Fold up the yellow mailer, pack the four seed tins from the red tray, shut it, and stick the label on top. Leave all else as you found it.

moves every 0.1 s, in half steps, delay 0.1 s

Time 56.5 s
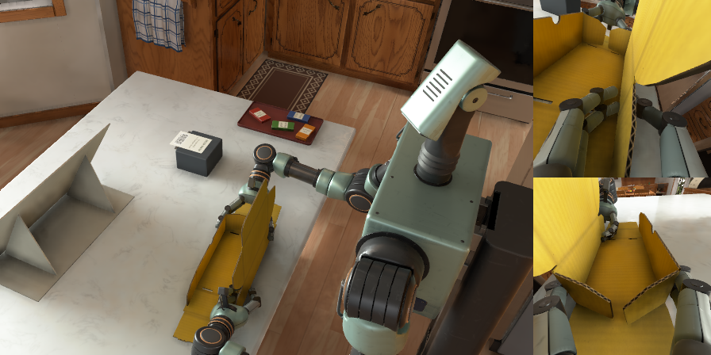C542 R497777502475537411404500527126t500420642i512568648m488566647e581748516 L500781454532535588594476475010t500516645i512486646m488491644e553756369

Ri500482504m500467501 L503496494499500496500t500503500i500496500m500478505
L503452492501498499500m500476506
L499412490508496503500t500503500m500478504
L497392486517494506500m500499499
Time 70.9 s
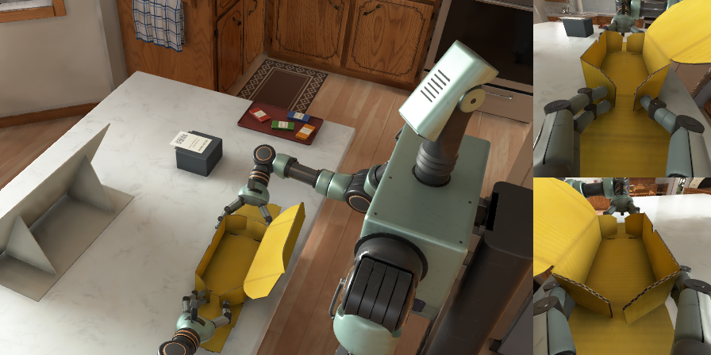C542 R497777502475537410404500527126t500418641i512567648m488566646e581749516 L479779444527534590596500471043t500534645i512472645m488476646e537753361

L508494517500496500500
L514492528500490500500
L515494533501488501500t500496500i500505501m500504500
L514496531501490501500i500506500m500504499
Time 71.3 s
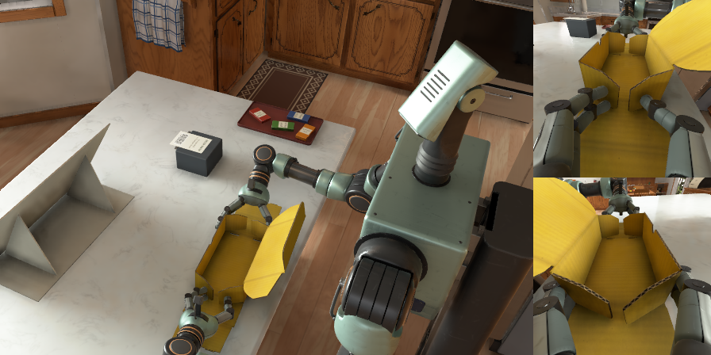C542 R497777502475537411404500527126t500418641i512568648m488566646e581749516 L480778447523534591597500475043t500534645i512473645m488476646e539754362

L511496528t500495499i500506500m500505499
L510496527500498500500t500494499i500508500m500505499
L507496521t500493499i500509500m500505499
Rt500524509i500495502m500483502 L506496511t500493499i500510499
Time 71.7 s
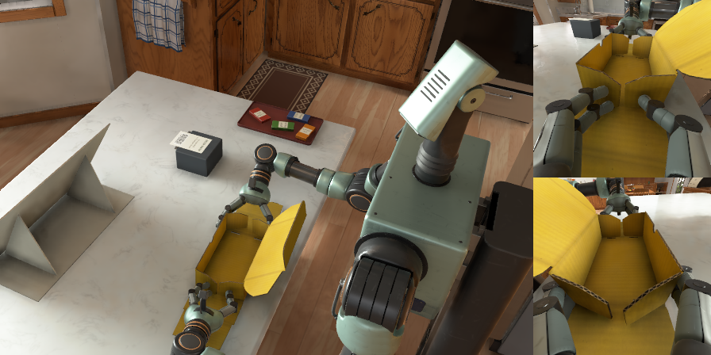C542 R497777503475537411404500527126t500418641i512569648m488566646e581748517 L482778451519535592598500479035t500530644i512473646m488482645e543755364

L496496484503506500500t500493499i500511498m500504499
L489496457501510501500t500492499i500513498
Rt500522508i500492503 L489498463500508500500t500493499i500511498m500503499
Rt500520507i500489504m500479503 L494498480t500493498i500506499m500503499
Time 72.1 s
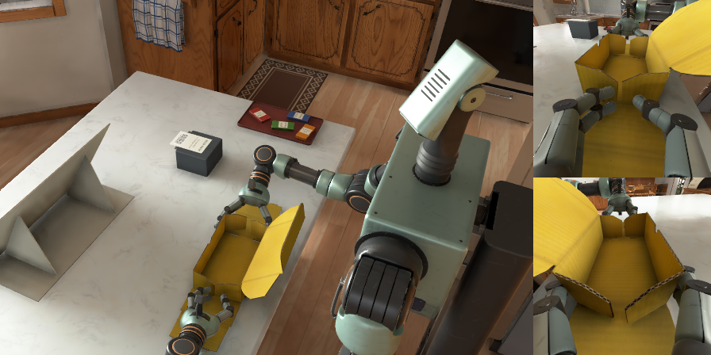C542 R497777502475537411404500527126t500421642i512572646m488569645e581749516 L480778446523534591597501475021t500523643i512483644m488485644e540754361

Lt500502502i500493502m500492502
hold
Lt500504503
R501498499500500500500
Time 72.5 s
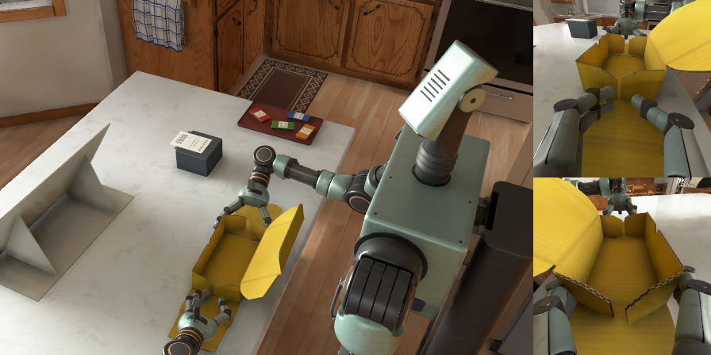C542 R496777501474537411404500528126t500421642i512572647m488569645e581749515 L480778445524534591597500475025t500522645i512480646m488480646e539753360

R501500501t500518507i500487505
R500502503501502501500
hold
hold
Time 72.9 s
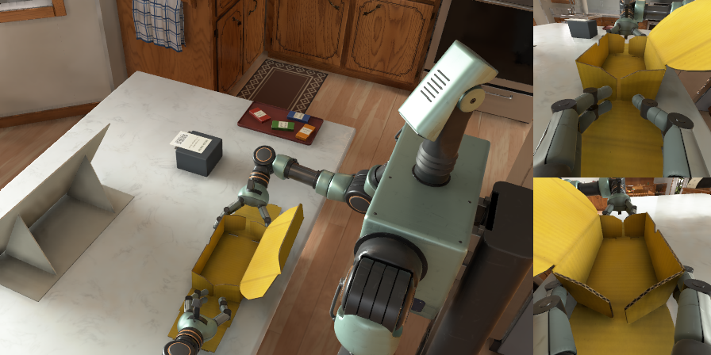C542 R496777501474537411404500528126t500419642i512572647m488568645e581749516 L480778445524534591597500475028t500523645i512478646m488478646e539753360

hold
Rt500522508i500486504m500477504 L483498474499496499500t500506500i500494500m500494500
Rt500528508i500482504m500472503 L462498447497490500500t500515500i500485500m500485500
R503502500t500529509i500481505 L445498425499486501500t500515500i500485500m500485500
Rm500472503 L438498415500484500500t500511500
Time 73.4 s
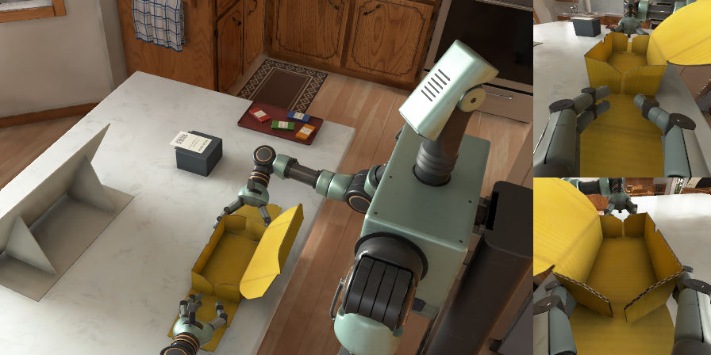C542 R496777502474537411404501528126t500419642i512570648m488568645e581749516 L476778440521535591597500478037t500528646i512473646m488473646e537751355

Rm500471503 L436500412500484500500
R503500500 L434502413499484501500
R500490500 L435506423499486501500
R494478500501502501500 L441508440499490501500
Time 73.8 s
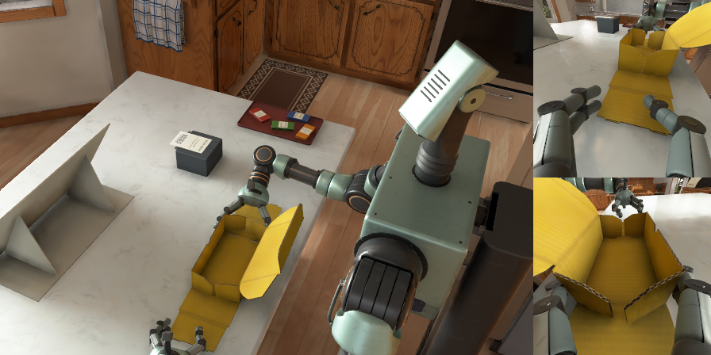C542 R496777502474537411404501528126t500420642i512570647m488568645e581749516 L462778421510535593599500489058t500539646i512463646m488463646e530744343

R483462500501504501500 L445510470500498500500
R476456501501506501500 L449510497500504500500
R470454501501508501500 L448506512500506500500
R467456501500508500500 L443500514499506501500
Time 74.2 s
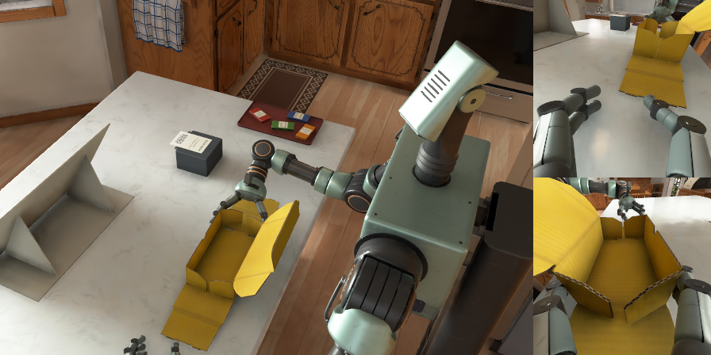C542 R493771502471537412405500531126t500420642i512570648m488568645e580748516 L449780414508535593600500491059t500539646i512463646m488463646e521741346

R469462500500506500500 L448496512499506501500
R475470500500506500500 L457496511497506500500
R484480498 L474498508
R493488499499502501500 L487496504500502500500
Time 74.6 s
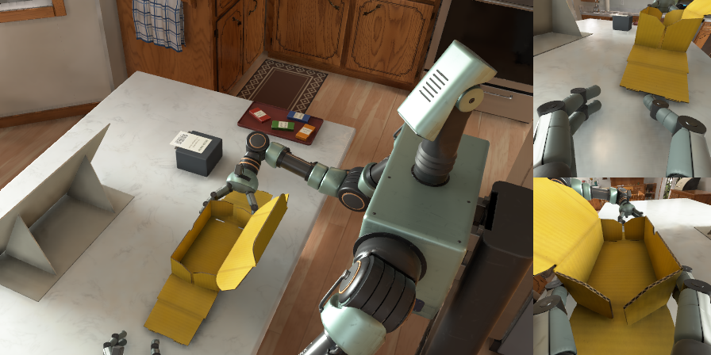C542 R486764502467538414406500535126t500420642i512569648m488568645e576747516 L438781416513536593599500487059t500539646i512463646m488463646e507738357

R500496500 L499498501
Rt500527508m500470503
L503498500
hold
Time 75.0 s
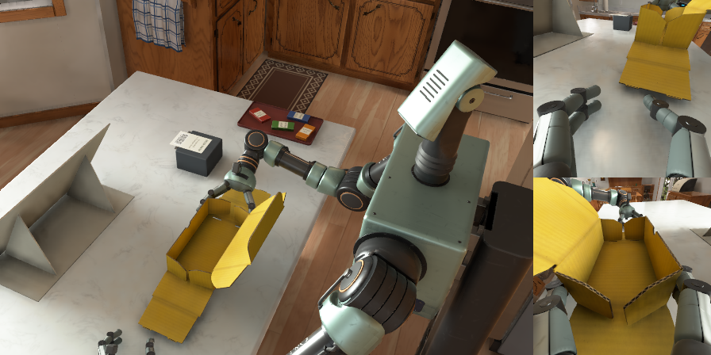C542 R484762502466538414407500536126t500420643i512569648m488568645e575747516 L436781417513535593599500486059t500539646i512463646m488463646e504736360

hold
hold
hold
R504498501
hold
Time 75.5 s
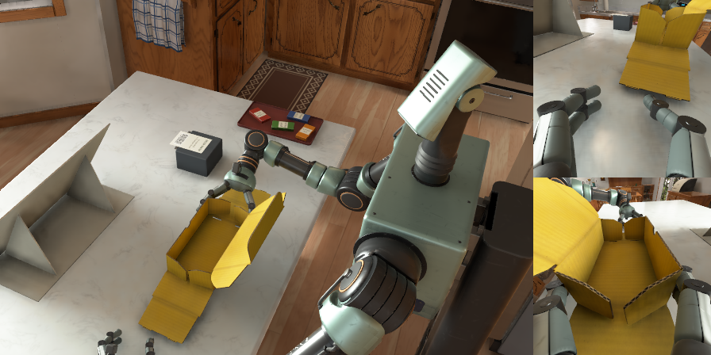C542 R484762502466538414407500536126t500420643i512569648m488568645e575746516 L436781417513536593599500486059t500539646i512463646m488463646e504736360

hold
Rt500525507m500469503
hold
R503492500
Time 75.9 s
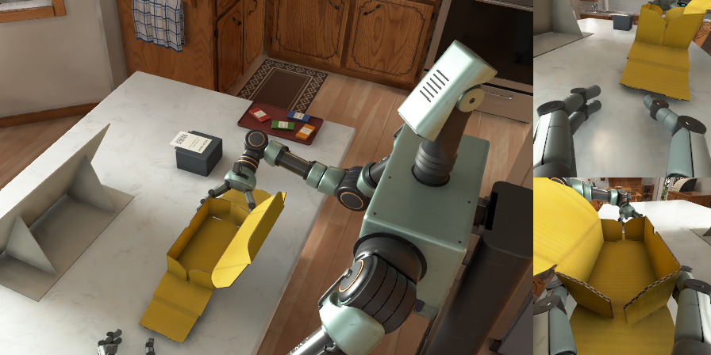C542 R484763502466538414407500536126t500421642i512569648m488568645e575746516 L436781417513536592599500486059t500539646i512463646m488463646e504736360

R503482500
R503476500
R503474500
R503478500
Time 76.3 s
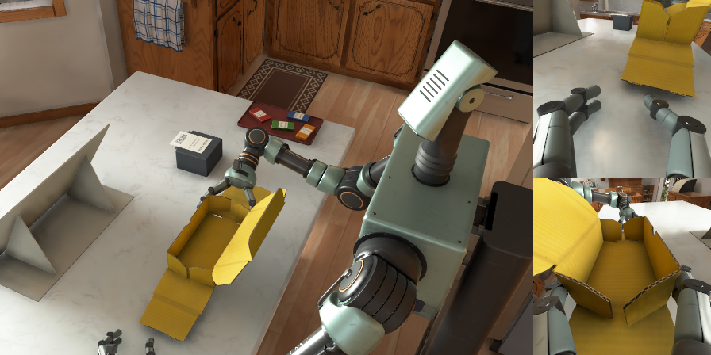C542 R484759502466538414407500536126t500420642i512569648m488567645e575746517 L436781417513536592599500486059t500539646i512463646m488463646e504736360

hold
R503496500
hold
hold
R503492500
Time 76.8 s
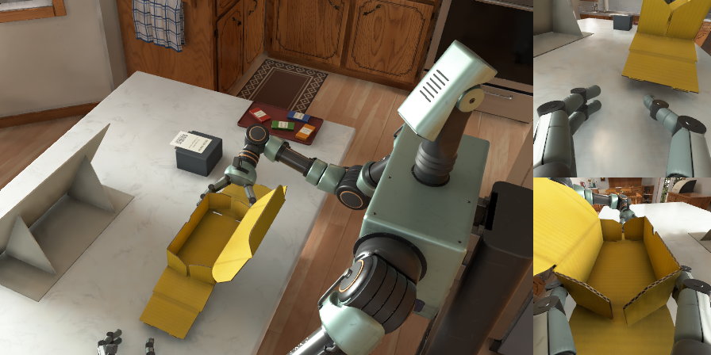C542 R484757502466538414407500536126t500421642i512569648m488567645e575746517 L436781417513536592599500486059t500539646i512463646m488463646e504736360

R503486500
R503480500
R503482500
R503488500
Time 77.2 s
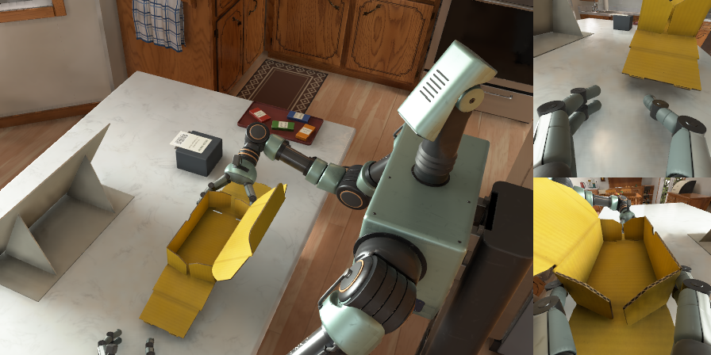C542 R485755502466538414407500536126t500421642i512568648m488567645e575746517 L436781417513536592599500486059t500539646i512463646m488463646e504736360

hold
hold
Rt500524508m500468503
L503498503
L510498516
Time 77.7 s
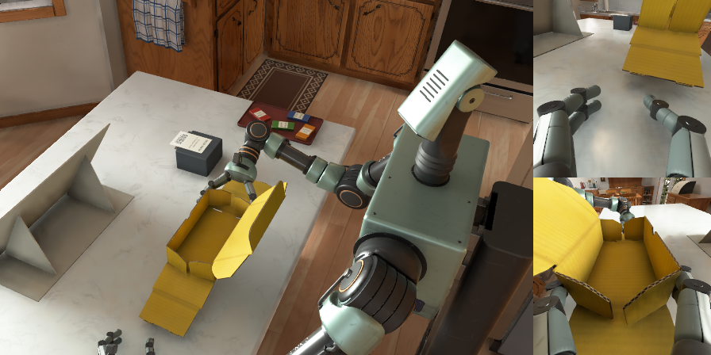C542 R485754502466538414407500536126t500421642i512568648m488567646e575746517 L436781417513536592599500486059t500539646i512463646m488463646e504736360

L517496531
L521498541
R503500500 L521496541
R503516500 L515498530
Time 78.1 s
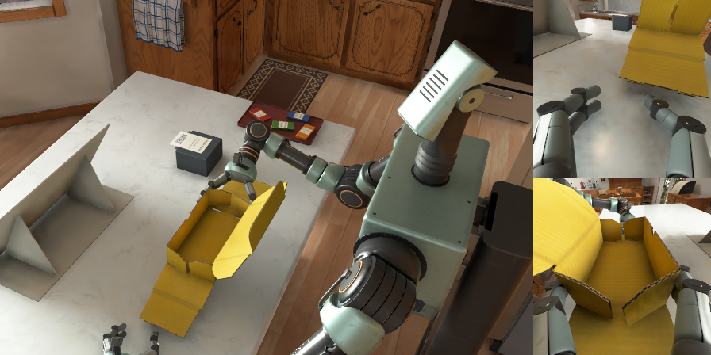C542 R485754502466538414407500536126t500420642i512568648m488566646e575746517 L438781423513536592599500486059t500539646i512463646m488463646e507739361

R503536500 L508496514
R501560499 L506498506
R501572499
R503574497 Lt500501500
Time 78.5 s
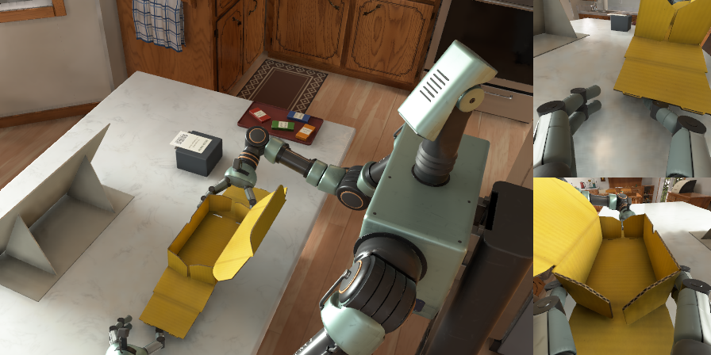C542 R485761502466537414407499536126t500420642i512568648m488566646e575746517 L440781426513536592599500486058t500538645i512463646m488463646e509741362

R503570497 L504494504
R503556497 L506482509503498497500
R503540497 L508468511506496489500t500501500
R501520499501500499500 L513466510506488460500
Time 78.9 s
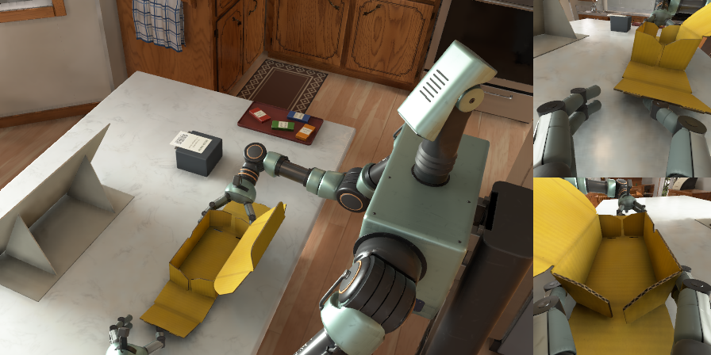C542 R485776502466537413407500536126t500419642i512569648m488566646e574747515 L440780427514535593599499486059t500539645i512463646m488463646e509741361

L518472510503482432500
Rt500526509i500483504m500470503 L525476514499482419500
L531476520496488417500t500502500
L534476526495492415500
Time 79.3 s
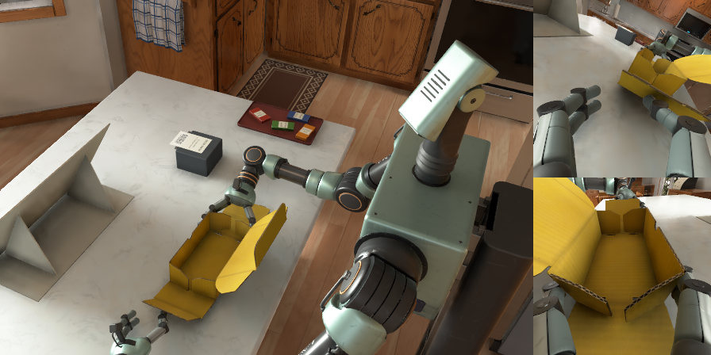C542 R485777502466536413407500536126t500417641i512570648m488567646e574746515 L444774429516527595592460496058t500538645i512463646m488463646e511742361

L534476529492494418500
Ri500485504 L535478533488494419500t500503500
L538482533485496425500
L525486523490500453500t500499500
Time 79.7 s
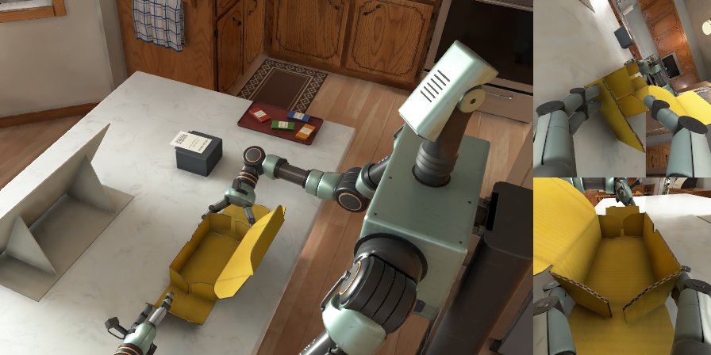C542 R484778502467537413407500536126t500418641i512567648m488566646e573746515 L451769435526521594552415504061t500540645i512461646m488463646e513743363

Lt500499500
L503498503500500497500
Li500501501m500501501
Li500501501
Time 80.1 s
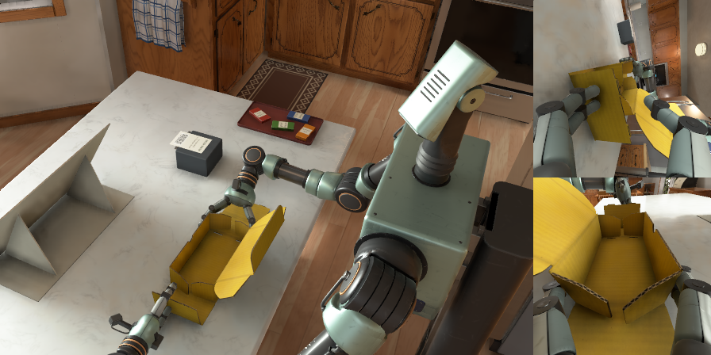C542 R484778502467537413407500536126t500418641i512567648m488566646e573746515 L454767437530519594533406509061t500540645i512461646m488461646e513744365

Rt500525509i500488504m500471503 L503498503500500500500m500501501
Rt500523508i500490503m500473503 L504496507492500497500
Ri500491503m500474503 L504492510483500494500i500501500m500502500
Rt500522508m500475503 L504490513477500494500
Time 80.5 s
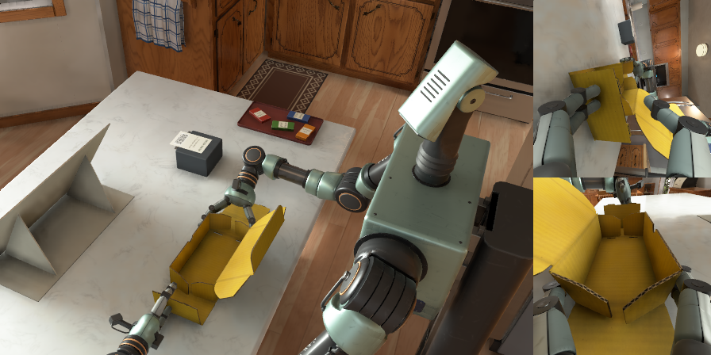C542 R484778502467537413407500536126t500418641i512568648m488566646e573746515 L454767438530521593532406511061t500540645i512462647m488461647e513744365

Ri500491503 L504490513477500494500
Rt500521508 L504488516479500493500
Rm500476503 L506486517479500493500m500503500
L507484518479500496500
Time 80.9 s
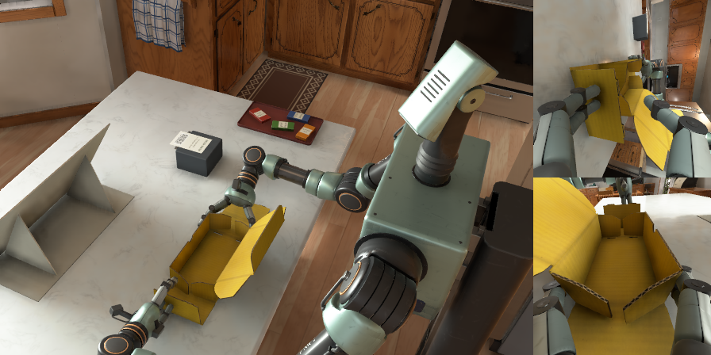C542 R484778502467537413407500536126t500418641i512569648m488566646e574746515 L454766440531535588528408527061t500540645i512461647m488461647e513744366

L507482518477498494500i500502499
L508478526473498493500
L511476528470498493500
L507482521480500494500i500499500m500503499
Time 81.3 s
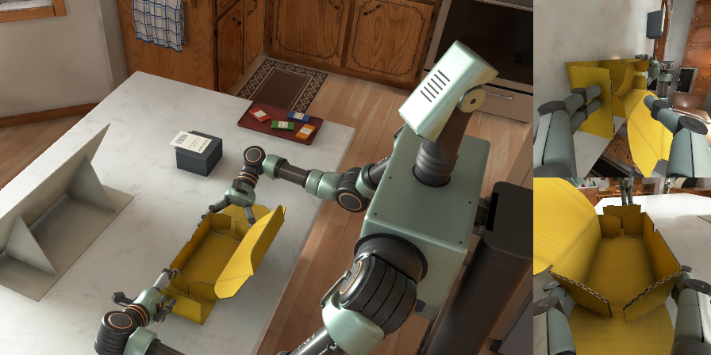C542 R484778502467537413407500536126t500418641i512569648m488566646e574746515 L456763444532548582523413543060t500540645i512463646m488461647e512744370

L504492507493500499500m500503499
L501498501
Rt500520508i500491503
hold
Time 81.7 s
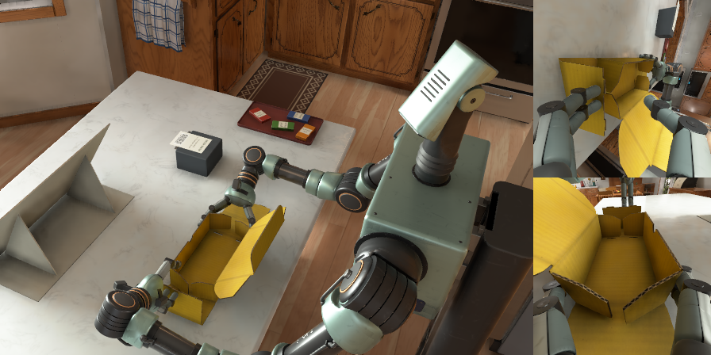C542 R484778502467537413407500536126t500418641i512569648m488566646e574746515 L456761446533555577522417551060t500539645i512463646m488463646e510744374

L501500499501500499500t500504500i500495500m500497500
Rm500477503 L497504483504502499500t500512500i500487500m500487500
L493510465509502497500m500484500
L490522456510502496500m500484500
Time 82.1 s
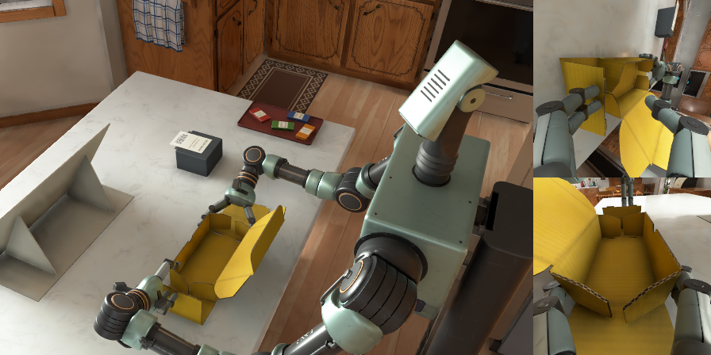C542 R484778502467537413407500536126t500417641i512569648m488566646e573746515 L456761445534554577521416549066t500543645i512458647m488461646e510743373

L490532459511500494500m500491500
L497536472511500494500i500498500m500499500
L503536486510500496500m500503500
L507526501507500499500
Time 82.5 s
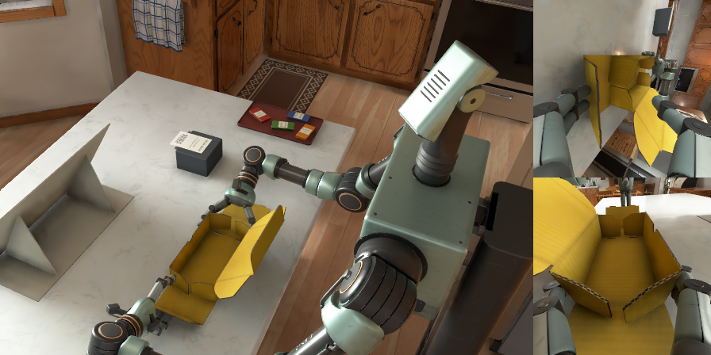C542 R484778502467537413407500536126t500417641i512569648m488566646e574746515 L454767437536546581518411542086t500551645i512450646m488446646e510742367

L508518511504500499500i500501500
hold
hold
hold
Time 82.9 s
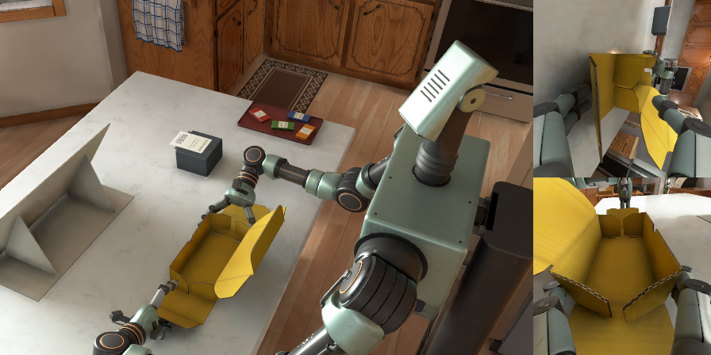C542 R484778502467537413407500536126t500417641i512569648m488566646e573746515 L455772438537542583517409539085t500551645i512449646m488449646e510743368

L506500509
L507500516
L508498517
L507494513
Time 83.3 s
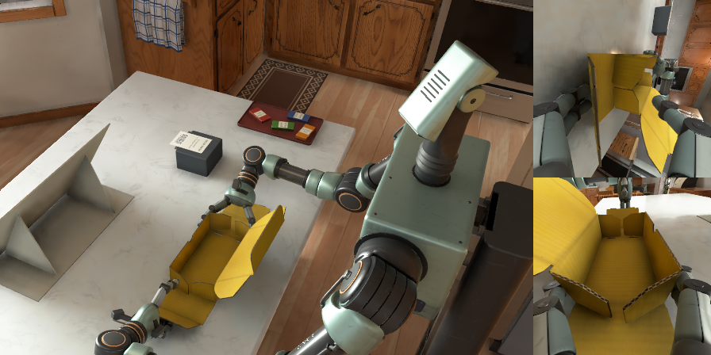C542 R484778502467537413407500536126t500417641i512569648m488566646e573746515 L456772439537543583517410539085t500551645i512450646m488449646e511744369

L506490509499500501500
L504482507
L506474509499500501500m500501501
L508468511496500501500m500502501
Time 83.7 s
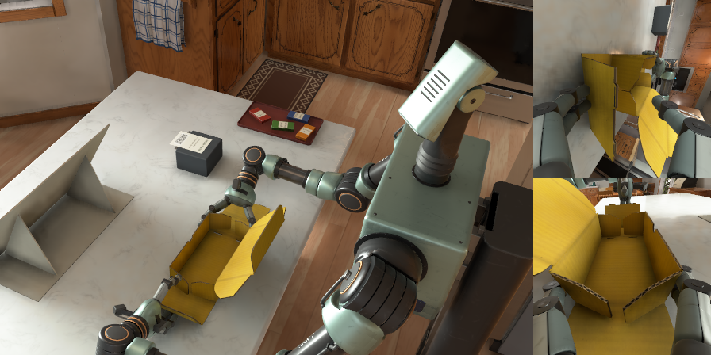C542 R484778502467537413407500536126t500417641i512569648m488566646e574746515 L456770441536544582518410540086t500551645i512448646m488448646e512744370

L510464516496500501500i500502501
L510464518496500501500i500503501m500504501
L507474516i500504501
Lm500506500
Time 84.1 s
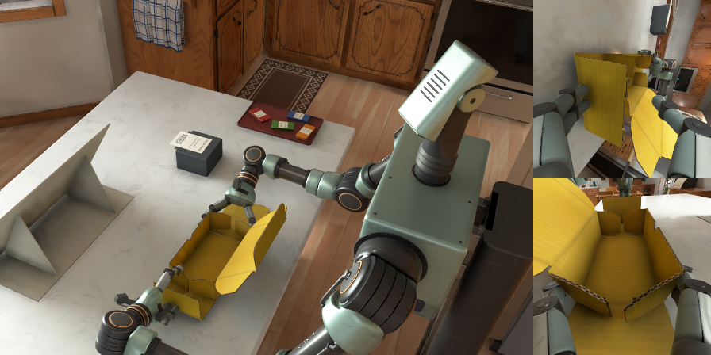C542 R485778502467537413407500536126t500417641i512570647m488567646e574746515 L458764443536547581519412543088t500551645i512446646m488446647e512744370

Li500506500m500507500
Li500506500m500506500
Lm500505500
hold
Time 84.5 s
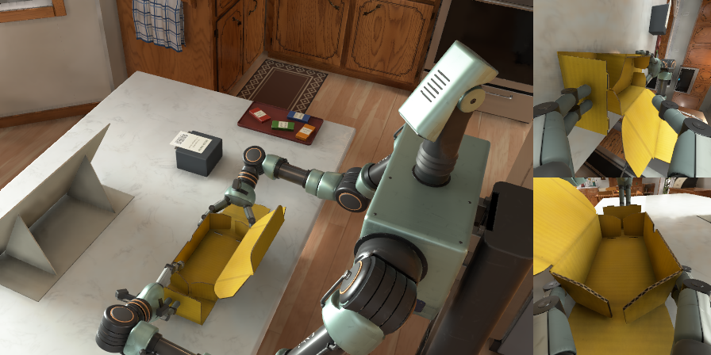C542 R484778502467537413407500536126t500417641i512569648m488566646e573746515 L458763444536547581519412543084t500551645i512450647m488450647e512744371

Lm500503500
Lm500502500
R501498501500500500500 Li500501500m500501500
hold
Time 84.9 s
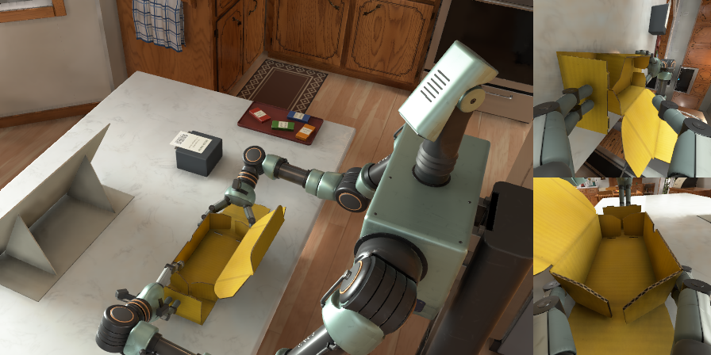C542 R484778502467537413407500536126t500417641i512569648m488566646e574746515 L458763444536547581519412543083t500552645i512451647m488452647e512744371

Lm500500501
Li500500501
Li500499500m500499500
R503498500 Li500498500m500499500
hold
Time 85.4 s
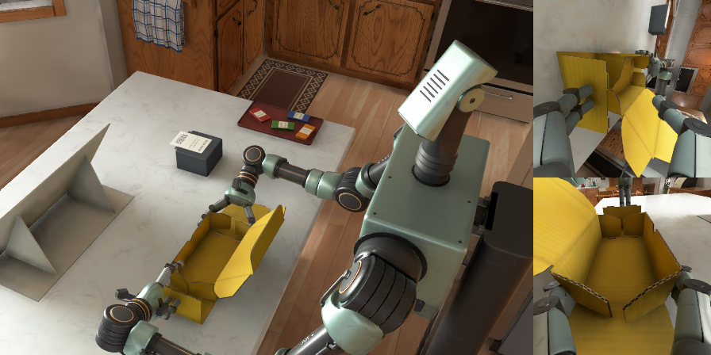C542 R484777502467537413407500536126t500417641i512569648m488566646e574746515 L458762444536547581519412543083t500552645i512451647m488452647e512744371

Lm500498500
hold
Rt500512506i500495502m500486503
Rt500502501i500499501m500498501
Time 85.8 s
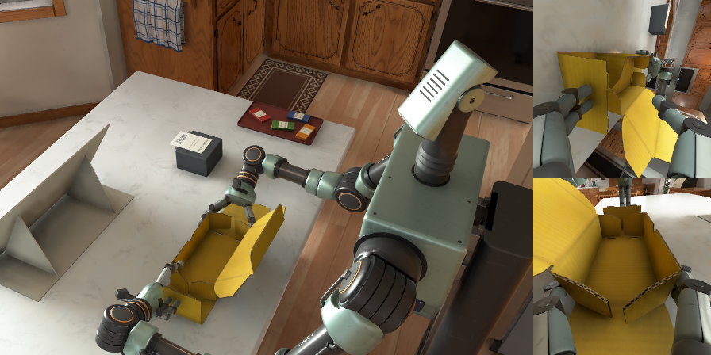C542 R484777502467537413407500536126t500417641i512569648m488566646e574746515 L458763444536547581519412543084t500551645i512450647m488450647e512744371

Rt500499500i500500501m500501500 Lm500499500
R501498499t500501500i500499500m500499500
Rm500499500
Li500499500
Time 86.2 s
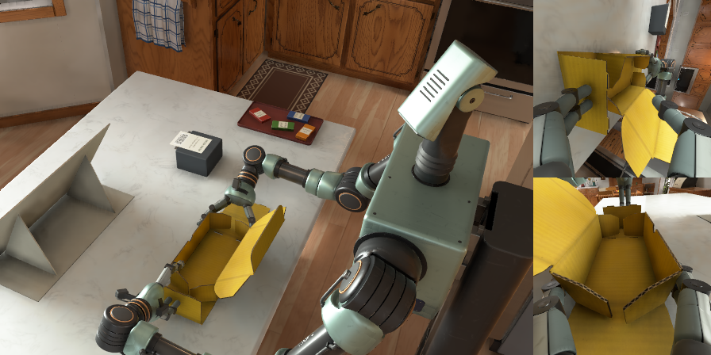C542 R484777502467537413407500536126t500415640i512572648m488568646e574746515 L458763444536547581519412543084t500551645i512450647m488450647e512744371

Rt500503502i500497501
Rm500497501
Rt500504503
Rt500510505i500499500m500496501
Rt500514507i500497501m500494502
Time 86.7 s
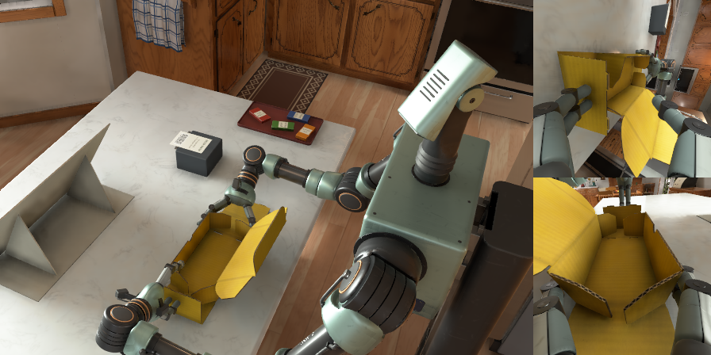C542 R484777502467537413407500536126t500414640i512572647m488568646e574746515 L458763444536547581519412543085t500551645i512449647m488449647e512744371

Rt500516508i500495502m500492503 L503494494499500501500t500493500i500506500m500506500
Rt500512506i500493502m500491502 L502480482497500503500t500488500i500512500m500512500
Rm500489503 L499464473493500504500
Ri500491503 L499450473490500504500t500493500i500512500m500512500
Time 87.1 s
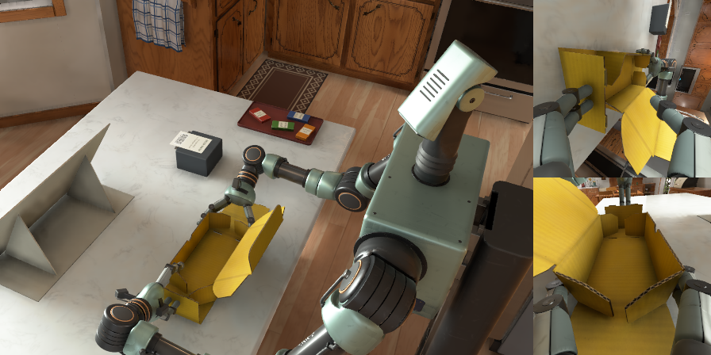C542 R484777502467537413407501536126t500419642i512573647m488569646e573746515 L458761443535549580520413544076t500546645i512453647m488453647e512744369

Ri500494502m500490502 L500454480493506513500t500496500i500511500m500512500
L501476490503520531500t500497500i500505500m500499500
Rt500509504i500495502m500491502 L503500500512532547500t500496500i500505500
L503508503514538554500t500495500i500503500
